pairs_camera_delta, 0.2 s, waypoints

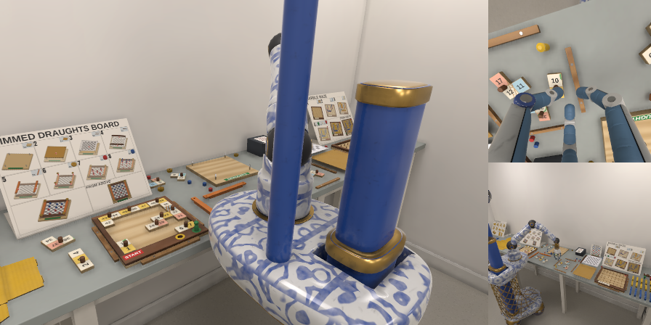R 199 11 1293, -3 93 35, -100 -5 5, 25, tips 0 -20 147, 18 10 147, -18 10 147. Base. Camera 542, 3 -93 -36

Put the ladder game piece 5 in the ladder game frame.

position x=+28 y=+1 z=+17 rotation rx=+0.6 ry=+0.6 rz=+0.0 grip=-1 thumb thumb_x=+0 thumb_y=+1 thumb_z=+0 index index_x=+1 index_y=+0 index_z=+0 middle middle_x=+0 middle_y=+0 middle_z=+0 | base forward=+0 left=+0 turn_left=+0.0
